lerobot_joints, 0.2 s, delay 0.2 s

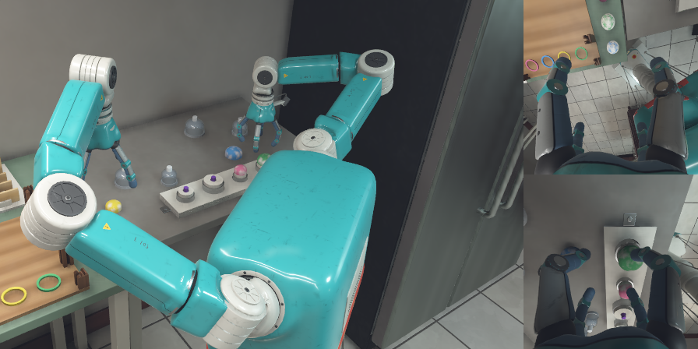R joints 83 126 -84 126 -73 79 94, 267 -510 98, 0 1 -100, -21 98 1, 76, tips 0 -45 124, 44 0 123, 0 45 123, -45 0 123. L joints 118 42 -67 85 -62 107 -15, 411 76 302, 0 0 -100, 0 -100 0, 126, tips 0 73 123, 73 0 123, 0 -73 123, -73 0 123. Torso joints 359. Base. Camera -164 941 1023, 22 -79 -57, -94 -33 10
{"right_j1.pos": 82.7, "right_j2.pos": 126.2, "right_j3.pos": -84.4, "right_j4.pos": 126.4, "right_j5.pos": -72.8, "right_j6.pos": 79.1, "right_j7.pos": 93.8, "right_grip.pos": 60, "right_thumb_x.pos": 0.0, "right_thumb_y.pos": -44.7, "right_thumb_z.pos": 123.6, "right_index_x.pos": 44.0, "right_index_y.pos": 0.0, "right_index_z.pos": 123.3, "right_middle_x.pos": 0.0, "right_middle_y.pos": 44.7, "right_middle_z.pos": 123.2, "right_ring_x.pos": -44.6, "right_ring_y.pos": 0.0, "right_ring_z.pos": 123.5, "left_j1.pos": 117.5, "left_j2.pos": 41.9, "left_j3.pos": -66.5, "left_j4.pos": 85.2, "left_j5.pos": -61.8, "left_j6.pos": 106.9, "left_j7.pos": -14.6, "left_grip.pos": 100, "left_thumb_x.pos": 0.0, "left_thumb_y.pos": 72.7, "left_thumb_z.pos": 123.1, "left_index_x.pos": 72.8, "left_index_y.pos": 0.0, "left_index_z.pos": 123.1, "left_middle_x.pos": 0.0, "left_middle_y.pos": -72.8, "left_middle_z.pos": 123.1, "left_ring_x.pos": -72.8, "left_ring_y.pos": 0.0, "left_ring_z.pos": 123.1, "t1.pos": 359.1, "forward.pos": 0.0, "left.pos": 0.0, "turn_left.pos": 0.0}

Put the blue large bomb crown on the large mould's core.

{"right_j1.pos": 78.6, "right_j2.pos": 113.2, "right_j3.pos": -85.9, "right_j4.pos": 111.2, "right_j5.pos": -75.4, "right_j6.pos": 75.2, "right_j7.pos": 91.0, "right_grip.pos": 64, "right_thumb_x.pos": 0.0, "right_thumb_y.pos": -46.4, "right_thumb_z.pos": 123.5, "right_index_x.pos": 46.7, "right_index_y.pos": 0.0, "right_index_z.pos": 123.1, "right_middle_x.pos": 0.0, "right_middle_y.pos": 47.2, "right_middle_z.pos": 123.0, "right_ring_x.pos": -47.3, "right_ring_y.pos": 0.0, "right_ring_z.pos": 123.3, "left_j1.pos": 117.5, "left_j2.pos": 41.9, "left_j3.pos": -66.5, "left_j4.pos": 85.2, "left_j5.pos": -61.7, "left_j6.pos": 106.9, "left_j7.pos": -14.6, "left_grip.pos": 100, "left_thumb_x.pos": 0.0, "left_thumb_y.pos": 72.7, "left_thumb_z.pos": 123.1, "left_index_x.pos": 72.8, "left_index_y.pos": 0.0, "left_index_z.pos": 123.1, "left_middle_x.pos": 0.0, "left_middle_y.pos": -72.8, "left_middle_z.pos": 123.1, "left_ring_x.pos": -72.8, "left_ring_y.pos": 0.0, "left_ring_z.pos": 123.1, "t1.pos": 359.1, "forward.pos": 0.0, "left.pos": 0.0, "turn_left.pos": 0.0}
